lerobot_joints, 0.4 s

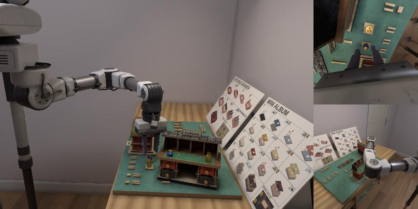R joints -48 92 87 118 87 91 7, 662 -82 69, 0 0 -100, -97 -22 0, 34. Torso joints 608. Base. Camera 544 -921 506, 15 94 -29, 99 -15 3
{"j1.pos": -48.2, "j2.pos": 91.8, "j3.pos": 87.3, "j4.pos": 118.3, "j5.pos": 87.3, "j6.pos": 91.5, "j7.pos": 7.0, "grip.pos": 31, "t1.pos": 607.8, "forward.pos": 0.0, "left.pos": 0.0, "turn_left.pos": 0.0}

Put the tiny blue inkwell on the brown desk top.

{"j1.pos": -48.2, "j2.pos": 91.4, "j3.pos": 87.7, "j4.pos": 118.3, "j5.pos": 87.9, "j6.pos": 91.3, "j7.pos": 6.8, "grip.pos": 31, "t1.pos": 608.4, "forward.pos": 0.0, "left.pos": 0.0, "turn_left.pos": 0.0}
